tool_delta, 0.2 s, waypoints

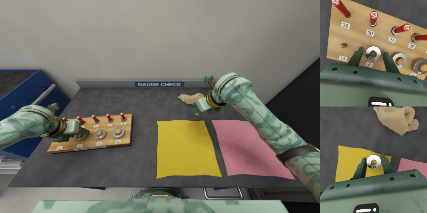R 180 400 315, -16 93 34, 91 0 42, 39. L -373 459 221, -5 96 28, 99 0 17, 58. Base. Head 0 50. Camera 1346, 0 77 64, 100 0 0

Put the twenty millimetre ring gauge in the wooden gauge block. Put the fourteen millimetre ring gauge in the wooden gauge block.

R500500499500500500490 L514503469500500501500 B500500500 E496502
